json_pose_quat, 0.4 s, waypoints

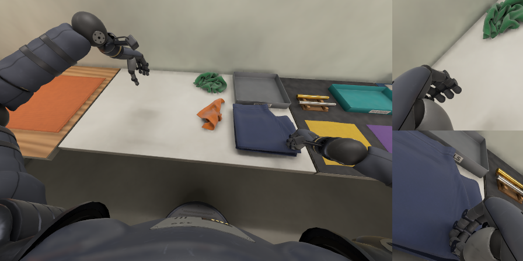R 442 -374 57, 8 4 -100, 98 -17 7, 0, tips 16 45 121, 21 55 124, 4 55 123, -13 55 121, -28 57 110. L 607 289 242, 0 0 -100, -98 18 0, 60, tips 14 -9 124, 21 -84 125, 4 -84 126, -13 -84 121, -28 -87 109. Base. Head 6 54. Camera 123 7 562, 58 6 -81, 10 -100 0
{"right": {"position": [0.442, -0.374, 0.057], "rotation": [0.010, 0.765, 0.643, 0.043], "gripper": 0.000, "thumb": [0.016, 0.045, 0.121], "index": [0.021, 0.055, 0.124], "middle": [0.004, 0.055, 0.123], "ring": [-0.013, 0.055, 0.121], "little": [-0.028, 0.057, 0.110]}, "left": {"position": [0.607, 0.289, 0.242], "rotation": [0.003, 0.641, -0.768, 0.001], "gripper": 0.060, "thumb": [0.014, -0.009, 0.124], "index": [0.021, -0.084, 0.125], "middle": [0.004, -0.084, 0.126], "ring": [-0.013, -0.084, 0.121], "little": [-0.028, -0.087, 0.109]}, "base": [0.000, 0.000, 0.000], "head": [0.099, 0.948]}

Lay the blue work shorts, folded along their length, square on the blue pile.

{"right": {"position": [0.442, -0.374, 0.052], "gripper": 0.004, "thumb": [0.016, 0.037, 0.124], "index": [0.021, 0.057, 0.125], "middle": [0.004, 0.056, 0.124], "ring": [-0.013, 0.053, 0.121], "little": [-0.027, 0.056, 0.110]}, "left": {"thumb": [0.015, -0.009, 0.124]}}
